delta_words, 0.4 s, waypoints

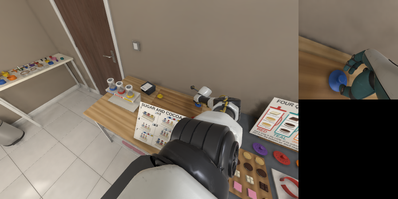R 468 693 616, -1 100 0, 73 1 68, 32, tips 15 23 124, 23 70 125, 6 70 125, -10 40 66, -22 39 60. Base. Head -49 47. Camera 757, 0 73 68, 100 0 0

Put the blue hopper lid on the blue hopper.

R left 1 down 24 away 1 tipaway 0 close 5t500505500i500495500m500495500l500500500 B500500500
